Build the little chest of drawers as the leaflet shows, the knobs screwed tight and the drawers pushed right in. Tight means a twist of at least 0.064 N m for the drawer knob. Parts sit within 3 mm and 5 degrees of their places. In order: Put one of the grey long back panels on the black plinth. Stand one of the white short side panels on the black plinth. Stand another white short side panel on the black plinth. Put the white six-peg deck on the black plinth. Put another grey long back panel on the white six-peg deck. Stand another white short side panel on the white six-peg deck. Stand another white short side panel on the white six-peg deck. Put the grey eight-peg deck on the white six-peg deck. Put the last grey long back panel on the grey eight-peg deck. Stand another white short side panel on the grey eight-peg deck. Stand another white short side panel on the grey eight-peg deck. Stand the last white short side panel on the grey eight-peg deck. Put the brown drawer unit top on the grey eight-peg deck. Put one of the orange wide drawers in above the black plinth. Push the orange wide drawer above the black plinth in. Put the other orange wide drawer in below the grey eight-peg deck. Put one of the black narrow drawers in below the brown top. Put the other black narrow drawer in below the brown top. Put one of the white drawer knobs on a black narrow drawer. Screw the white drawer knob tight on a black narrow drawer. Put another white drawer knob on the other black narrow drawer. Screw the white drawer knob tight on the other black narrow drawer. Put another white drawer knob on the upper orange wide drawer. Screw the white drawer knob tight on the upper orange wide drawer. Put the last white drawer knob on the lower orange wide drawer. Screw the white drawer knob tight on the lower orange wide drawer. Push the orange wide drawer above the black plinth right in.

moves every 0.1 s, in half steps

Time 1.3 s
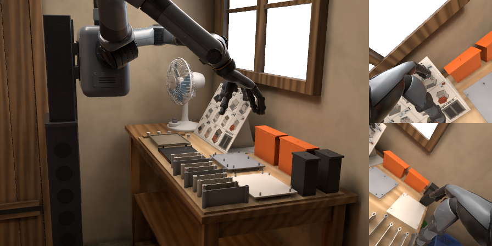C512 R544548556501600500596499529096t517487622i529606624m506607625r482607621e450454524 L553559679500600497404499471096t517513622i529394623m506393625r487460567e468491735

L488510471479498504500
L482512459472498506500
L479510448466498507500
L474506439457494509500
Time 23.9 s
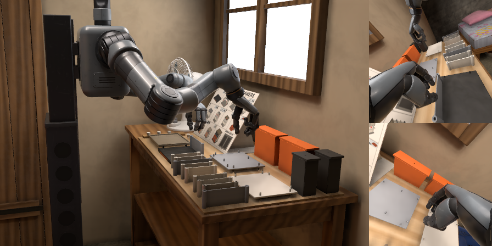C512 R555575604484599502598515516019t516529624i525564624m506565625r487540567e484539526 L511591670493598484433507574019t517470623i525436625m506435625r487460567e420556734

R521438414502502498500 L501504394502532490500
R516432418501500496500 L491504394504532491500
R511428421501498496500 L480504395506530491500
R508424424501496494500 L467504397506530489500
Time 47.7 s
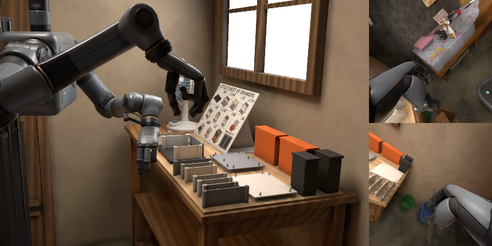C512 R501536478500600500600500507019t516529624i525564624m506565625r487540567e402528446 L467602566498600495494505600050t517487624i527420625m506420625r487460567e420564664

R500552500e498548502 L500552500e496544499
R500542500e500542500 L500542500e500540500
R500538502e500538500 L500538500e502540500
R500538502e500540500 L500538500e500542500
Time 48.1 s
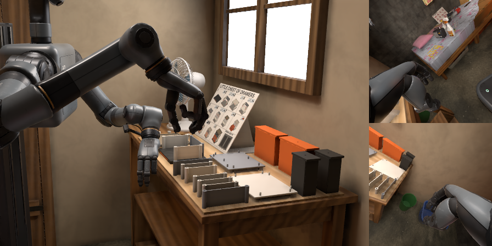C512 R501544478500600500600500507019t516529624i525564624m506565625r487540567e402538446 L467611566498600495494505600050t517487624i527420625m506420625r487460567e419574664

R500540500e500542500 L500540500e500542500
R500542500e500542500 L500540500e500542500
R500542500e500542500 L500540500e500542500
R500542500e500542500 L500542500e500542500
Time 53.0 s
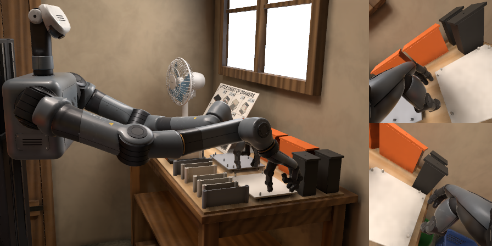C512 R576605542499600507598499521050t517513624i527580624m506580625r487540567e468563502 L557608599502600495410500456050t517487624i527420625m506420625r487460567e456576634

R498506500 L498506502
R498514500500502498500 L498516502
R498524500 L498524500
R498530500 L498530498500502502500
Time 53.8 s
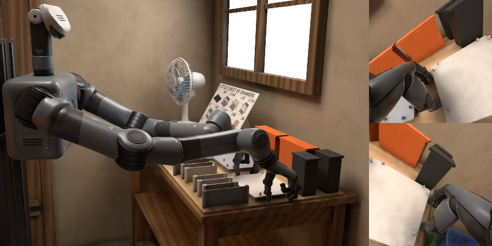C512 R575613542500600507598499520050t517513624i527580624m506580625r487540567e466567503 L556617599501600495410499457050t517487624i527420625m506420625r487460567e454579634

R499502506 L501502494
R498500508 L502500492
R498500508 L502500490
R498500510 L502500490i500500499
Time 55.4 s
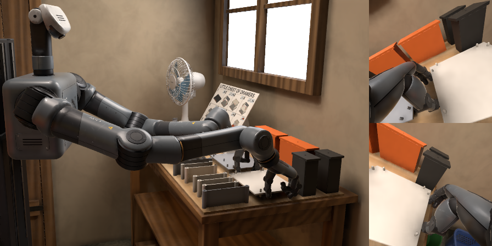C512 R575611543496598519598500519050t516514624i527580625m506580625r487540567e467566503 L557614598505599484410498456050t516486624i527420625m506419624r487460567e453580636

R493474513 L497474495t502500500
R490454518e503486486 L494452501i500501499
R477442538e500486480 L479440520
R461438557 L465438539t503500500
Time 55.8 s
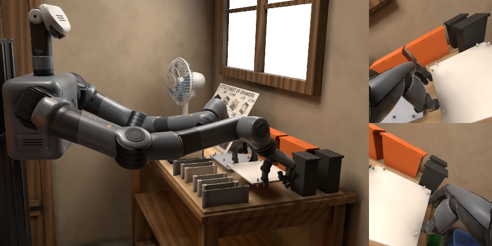C512 R572602547497598518598500519050t517513623i527580625m506580625r487540567e467564499 L554605602505599484410498456050t516486623i527420624m506419624r487460567e453580640

R452436567 L456436550
R452436571 L454436553498502500500
R449440575 L453440555
R447446574 L451446557e476500554
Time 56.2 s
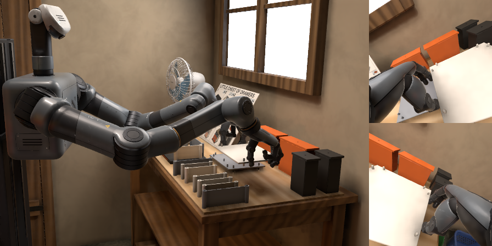C512 R562589560497598518598500519050t517513623i527580625m506580625r487540567e466564497 L544592615506598484410498456050t516486623i527420624m506419624r487460567e448582651

R446454580i500499499 L447454562
R443462584 L447464566t503501500m500501500
R440474585 L444474568i500501501
R438484587 L444484570
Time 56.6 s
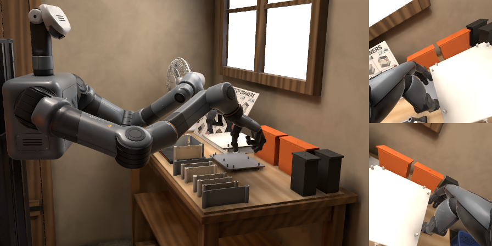C512 R552583574497598518598500519050t516513623i527580624m506580625r487540567e467564500 L534586629506598484410498456050t517487623i527420624m506420624r487460567e440583662

R436492588 L441492571
R436494588i500500501 L441496571
R436496588t503501500e505502534 L441498571
R436498588 L441498571500502500500
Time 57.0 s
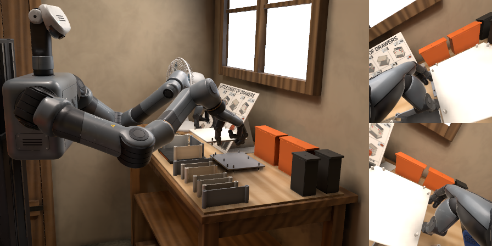C512 R540583591496598518598500519050t516513623i527580625m506580625r487540567e468565506 L521585646506598484410498456050t517487623i527420625m506420624r487460567e427587672

R438498587 L442498569
R436498586t504500500 L444498570
R436502588 L444502570i500500499
R436506588 L441506571t503500501
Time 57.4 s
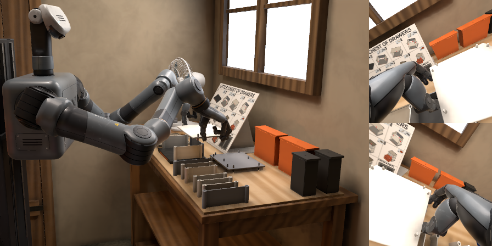C512 R526583610496598518598500519050t516513623i527580625m506580625r487540567e468566515 L507585664506599484410498456050t517487623i527420625m506420624r487460567e413589678

R436510588 L441510571
R436512586 L444514570
R436518586e494498556 L444518568i500501500
R439520583 L447522566
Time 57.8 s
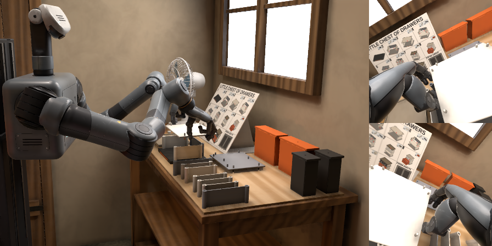C512 R515587624497598518598500519050t516513623i527580625m506580625r487540567e467567527 L496588679506599484410498456050t517486624i527420624m506420624r487460567e398592681

R443522575t504501501 L452524559
R451524565 L459524548
R468528542 L476530525
R483530521502498498500t505500500i500499499 L491532504
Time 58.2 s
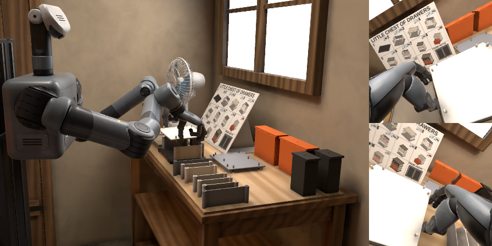C512 R507592636497598518598500519050t516514624i527580625m506580625r487540567e465568535 L487594690506598484410498456050t517486624i527420624m506420624r487460567e387594679

R492520510 L499522494t502500499
R494506507
Li500501501
hold
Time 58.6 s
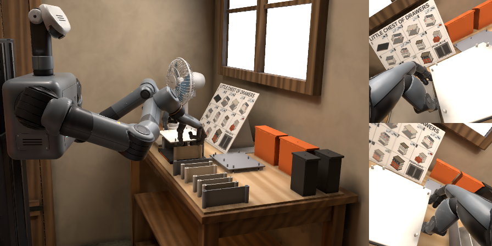C512 R507595636497598518598499519050t517513624i527579624m506580625r487540567e464570535 L487597691506599484410498456050t517486623i527420625m506420624r487460567e386595679

hold
R494500507500500502500t504501500i500500501 L503502488498504500500
R493502505499500504500 L503506488496504501500t503501501
R492504507500498502500 L502510490
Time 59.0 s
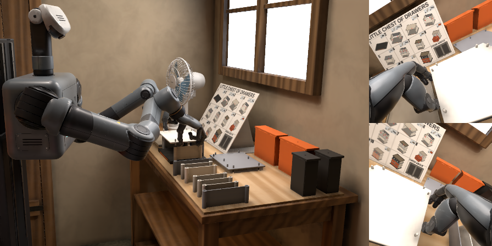C512 R506596636496598517598501519050t517513624i527580625m506580625r487540567e464570535 L487598690505598483410497457050t517486623i527420625m506420624r487460567e386595678

R494506507 L502510490
R494508507 L502510490i500502499
R494510509 L502512490500502500500
R494512509 L502514490
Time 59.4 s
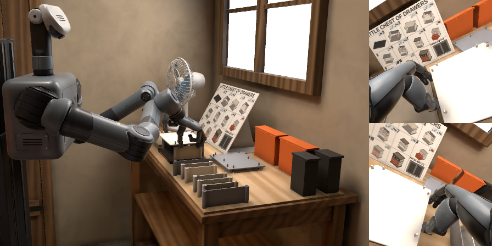C512 R506599636496599517598501519050t517513624i527580625m506580625r487540567e464571535 L487600690505598483410497456050t517487624i527420624m506420624r487460567e385596678

R494512509t505501500 L502512490i500501500
L502506490
hold
Li500501500
Ri500500499
R494500507t502504500i500497499m500497500 L502500492t503500500
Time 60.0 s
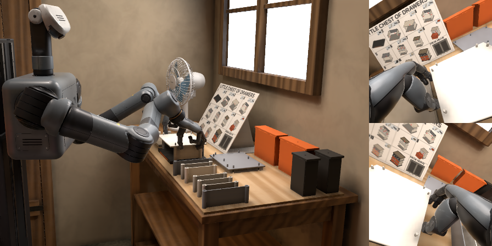C512 R506600636496599517598501519050t517514623i527580624m506580625r487540567e463571535 L487602690505598483410497456050t517487624i527420625m506420624r487460567e385596677

R497498497t501509500i499492500m500492500 L498498502
R501490488t500512500i499488500m500488500 L496494509
R503468484500498500500t500511500i499489500m500488500 L496472509500502500500
R504450480500494500500t500508500i500495500m500495500e514478483 L497448505502504500500t499500500i500499500
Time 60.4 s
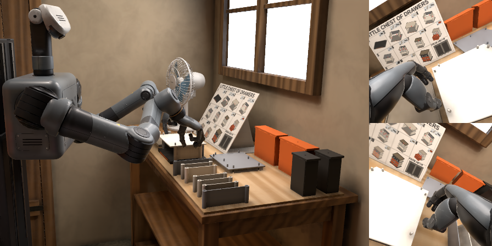C512 R506595633496598517598501521025t517526624i525568624m506567625r487540567e464571533 L486597692505598483409497458050t520487624i526421625m506420624r487460567e385596678

R503458466498482498500t500502500i500496500m500497500 L498434491506512501500t498500500
R505480448499472496500i500499500 L497430475510518502500t498500500
R505494438499466496500t500507498i500496499m500494498r500500499 L498430465514524503500
R506498436499464496500t500501500i500499500m500499500r500500501 L498432461516530501500t499500500
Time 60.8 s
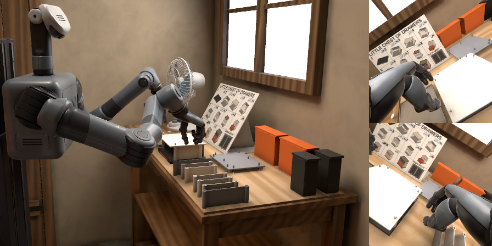C512 R508591622495599515591498541017t517530623i525565624m506563624r487540566e466570521 L486583686501600490404498472050t517487624i527420625m506420624r487460567e390590683

R505500438499464496500t500504499i500498500m500498499r500500499 L498434463516530501500
R505500440499464496500t501511497i500495499m500495498r500500497 L498438465514528503500
R505500440499464494500t500500501i500501500m500501500r500500499 L500452471512522503500
R507500438499464494500t500495502i500502501r500500501 L500466480508516502500
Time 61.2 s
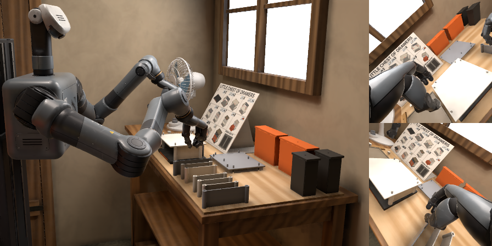C512 R509591609496599513576494564012t517534623i525563624m506562623r487540565e465572505 L486571680499600500400499490050t517487624i527420625m506420624r487460567e396583688

R507500440499466496500t499493502m500504502r500500502 L500482490504508501500
R507500440499466496500m500502501
R505500440499464496500e488482442 L500500500
R505498440499464496500
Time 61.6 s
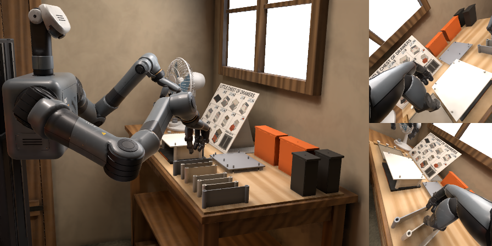C512 R510591596497599512557492582019t517529624i525565625m506564625r487540566e462570492 L486569679498600501400498492050t517487624i527420625m506420624r487460567e398581689

R505500440497464495500
R505500440497464495500
R507498440499464496500
R507500440499464496500
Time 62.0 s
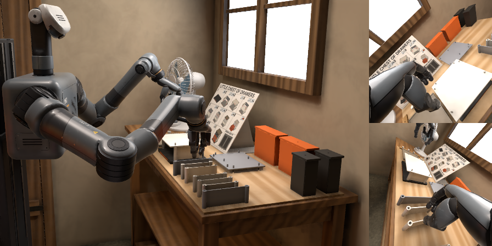C512 R511591582498599510532491594019t517529624i525565625m506564625r487540566e459566482 L486570679498600501400498492050t517487624i527420625m506420624r487460567e398581689

R505500440499464496500
R505500440497464495500
R505500442497464495500
R506500444499466496500
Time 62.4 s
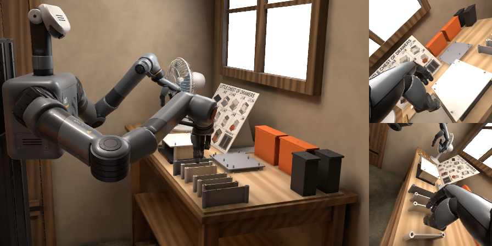C512 R512591571499600508509492599019t517529624i525565625m506564625r487540566e456565477 L486570679498600501400498492050t517487624i527420625m506420624r487460567e398581689

R504500456498474498500
R503500470498482498500
R501500486
R501500496
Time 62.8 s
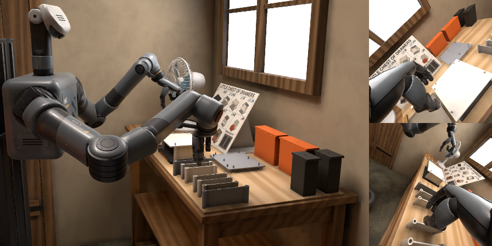C512 R513591564500600508494492599019t517529624i525565625m506564625r487540566e455564475 L486570679498600501400498492050t517487624i527420625m506420624r487460567e398581689

R500500500500498502500
hold
R500498500500500500500
B500500501
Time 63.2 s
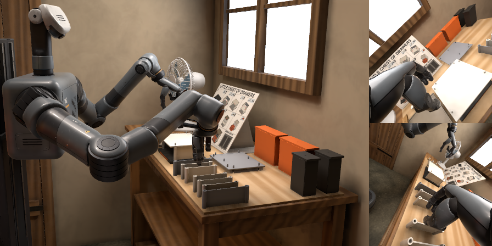C512 R513591564500600508494492599019t517529624i525565625m506564625r487540566e455564476 L486570679498600501400498492050t517487624i527420625m506420624r487460567e398581689

R500500500 B500500510
B500500526
L498500502 B500500545
R499500506 B500500558
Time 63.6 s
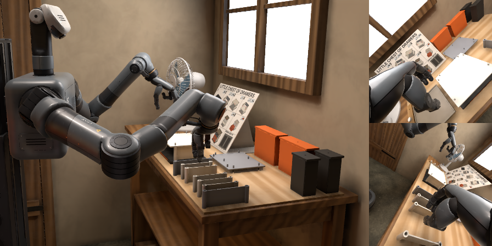C512 R513591576499600508485492598019t517529624i525565625m506564625r487540566e461564481 L476569689498600501401498483050t517487624i527420625m506420624r487460567e390581690

L497502503 B500500564
L498500502 B500500563
B500500557
B500500545
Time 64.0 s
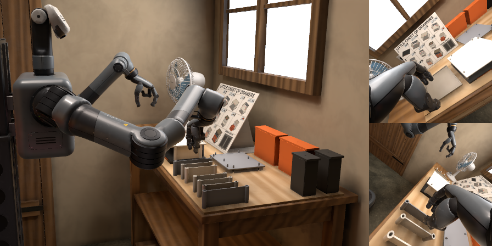C512 R509591602497600508467492594019t517529624i525565625m506564625r487540566e477564499 L452570705498600500406498466050t517487624i527420625m506420624r487460567e367581691

B500500529
L502500498
R501500494 L505498497
L503498497
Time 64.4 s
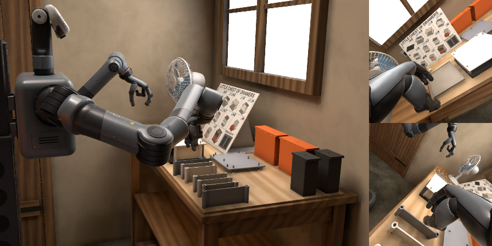C512 R508591606497600507464492593019t517529624i525565625m506564625r487540566e480564505 L448569708498600500407498462050t517487624i527420625m506420624r487460567e361581690

hold
R500498502
hold
hold
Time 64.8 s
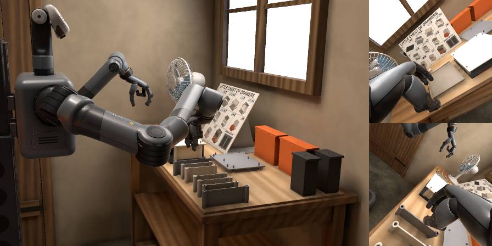C512 R508591606497600508464492593019t517529624i525565625m506564625r487540566e480564504 L448570708498600500407498463050t517487624i527420625m506420624r487460567e361581690

R500502498
R501510496
R503518495500502500500
R503522497
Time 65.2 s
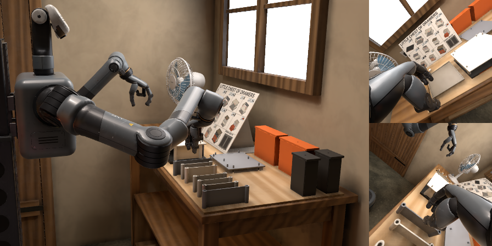C512 R509593605497600508465492593019t517529624i525565625m506564625r487540566e479565504 L448570708498600500407498463050t517487624i527420625m506420624r487460567e361581690

R502520498
R500512500
hold
hold
hold
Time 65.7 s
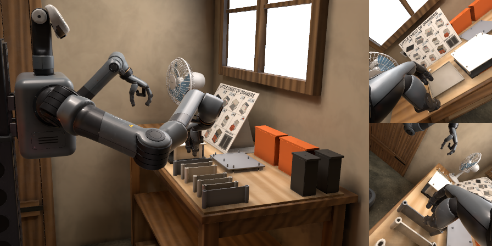C512 R509596605497600508465492593019t517529624i525565625m506564625r487540566e479566504 L448570708498600500407498463050t517487624i527420625m506420624r487460567e361581690

R500514500
R500528500
R500536500
R500538500
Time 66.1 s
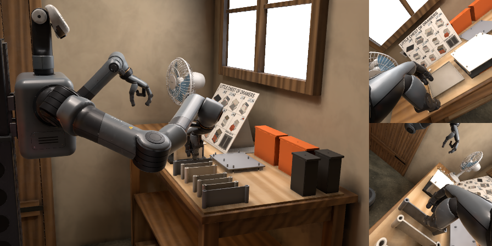C512 R509600605497600508465492593019t517529624i525565625m506564625r487540566e478568504 L448570708498600500407498463050t517487624i527420625m506420624r487460567e361581690

R500536500
R500530500
R500518500
hold
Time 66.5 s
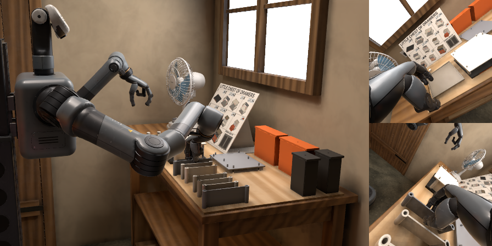C512 R509607605497600508465492593019t517529624i525565625m506564625r487540566e477570504 L448570708498600500407498463050t517487624i527420625m506420624r487460567e361581690

hold
hold
Rt500506500i499494500m500495500
hold
Rt500506500i499493500m500495500
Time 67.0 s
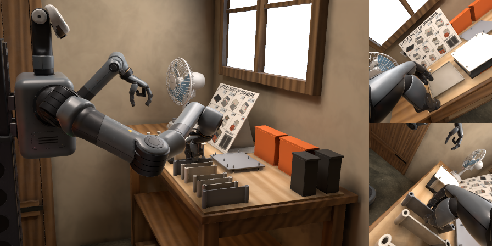C512 R509607605497600508465492593011t517533624i525561625m506561625r487540566e477570504 L448570708498600500407498463050t517487624i527420625m506420624r487460567e361581690

Rt500505500i499493500m500495500
Rt500505500i499493500m500495500
Rt500505500i499494499m500495500
R500486500t500501500i500497499
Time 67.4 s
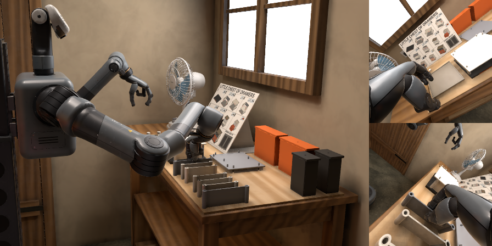C512 R509607605497600508465492593001t517538624i524554626m506555625r487540566e477570504 L448570708498600500407498463050t517487624i527420625m506420624r487460567e361581690

R500460502t501510496i499493497m500496497r500500499
R501438515500510498500t503520492i499490496m500492495r500500497
R501428531500524498500t504527488i499486494m500490494
R503428544500532500500r500500497
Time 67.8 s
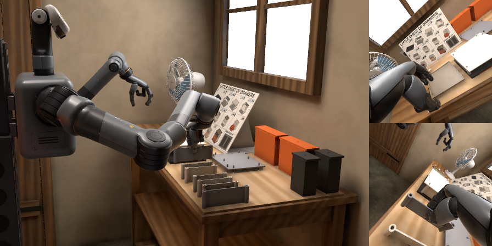C512 R509596609499600508473492596000t516539623i524553625m506554624r487540564e479567505 L448569708498600500407498463050t517487624i527420625m506420624r487460567e361581690

R503432550500536500500t504525489m500489495r500500497
R503442552500538500500r500500497
R503452554500536500500r500500497
R503464552500536500500e513480534
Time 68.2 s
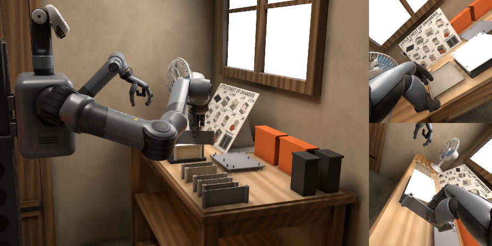C512 R510583620500600507500493600000t516539623i524553625m506553624r487540560e483562511 L448570708498600500407498463050t517487624i527420625m506420624r487460567e361581690

R503474552502538500500m500490494r500501497e511484533
R503482552502538498500
R503490552500538498500
R503496552500538500500r500501499
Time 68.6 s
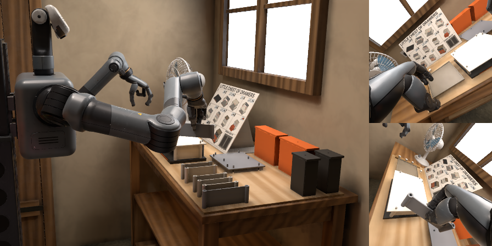C512 R511578633503600507531492595000t516540623i524553625m506553624r487541557e485559520 L448569708498600501407498463050t517487624i527420625m506420624r487460567e361581690

R505498552500538500500
R505500552500538498500
R503500552500538498500
R503500552500538498500
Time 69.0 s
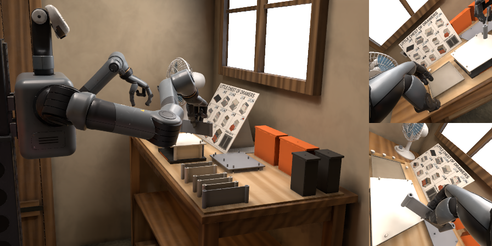C512 R512578644505600506557492582000t516540623i524553625m506553624r487542557e485558532 L448569708498600501407498463050t517487624i527420625m506420624r487460567e361581690

R503500552500538498500
R503502552500538500500
R503502552500538500500
R503500552500538498500
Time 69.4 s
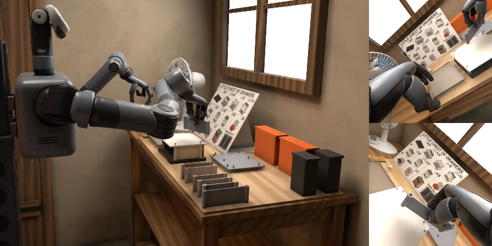C512 R513578655506600505578492562000t516540623i524553625m506553624r487542557e483557547 L448570708498600501407498463050t517487624i527420625m506420624r487460567e361581690

R503500552500538498500
R503500550500536500500
R504504548500534500500
R504514538500528498500
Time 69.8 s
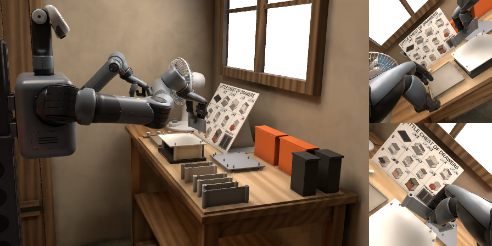C512 R514579666507600503591492540000t516540623i524553625m506553624r487542557e476553564 L448570708498600501407498463050t517487624i527420625m506420624r487460567e361581690

R502528521500516498500
R501528506
R500516500500502500500
R500504500
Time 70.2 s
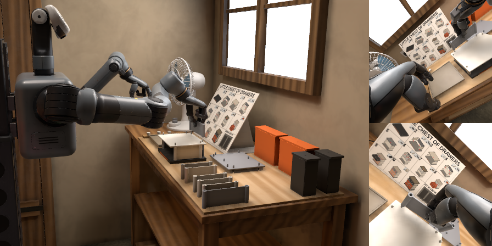C512 R514583668508600502593492535000t516540623i524553625m506553624r487542557e473554568 L448570708498600500407498463050t517487624i527420625m506420624r487460567e361581690

hold
hold
R500500500502504500500
R500504498502508502500
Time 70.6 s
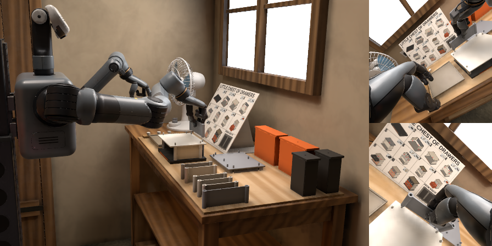C512 R514583668508600503594492533000t516540623i524553625m506553624r487542557e473554569 L448570708498600500407498463050t517487624i527420625m506420624r487460567e361581690

R500510498502506502500
R500516500
R500520500
R500520500e502500500
